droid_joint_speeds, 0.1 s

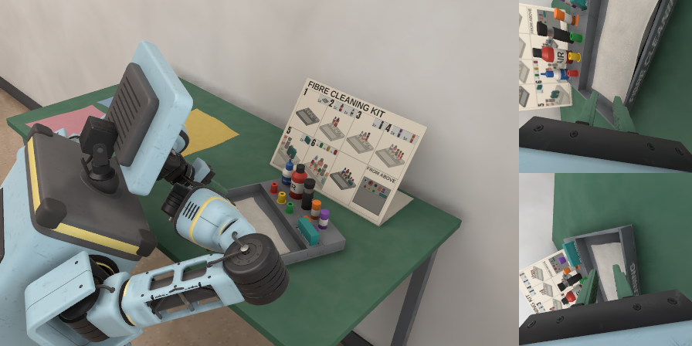R joints 154 28 -97 138 -114 92 20, 464 -84 74, 73 1 -68, -68 0 -73, 27. L joints 147 30 -91 139 64 -99 19, 462 95 72, 73 2 -68, -68 -2 -73, 27. Torso joints 251. Base. Camera 82 -979 920, 35 75 -56, 92 -39 6

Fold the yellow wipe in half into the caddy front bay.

[0.02, 0.07, 0.29, -0.41, 0.73, -0.07, -0.51, 0.72, 0.05, 0.10, 0.29, -0.39, 0.71, 0.12, -0.43, 0.72, 0.004, 0.000, 0.000, 0.00]
